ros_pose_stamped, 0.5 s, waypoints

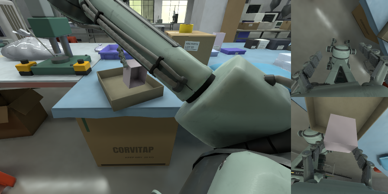R 517 -400 172, -42 9 -90, -20 -98 0, 89. L 475 60 271, 0 0 -100, 33 -94 0, 116. Camera 130 -63 338, 58 -59 -56, -72 -70 0
right_pose: {position: {x: 0.5169, y: -0.3997, z: 0.1723}, orientation: {x: -0.970, y: 0.097, z: 0.221, w: 0.023}}
right_gripper: {position: 0.0893}
left_pose: {position: {x: 0.4747, y: 0.0600, z: 0.2708}, orientation: {x: 0.986, y: 0.166, z: 0.001, w: 0.001}}
left_gripper: {position: 0.1160}

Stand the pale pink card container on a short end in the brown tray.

right_pose: {position: {x: 0.5226, y: -0.3734, z: 0.1330}, orientation: {x: -0.938, y: 0.139, z: 0.317, w: 0.016}}
right_gripper: {position: 0.0799}
left_pose: {position: {x: 0.4747, y: 0.0600, z: 0.2707}, orientation: {x: 0.986, y: 0.167, z: 0.001, w: 0.001}}
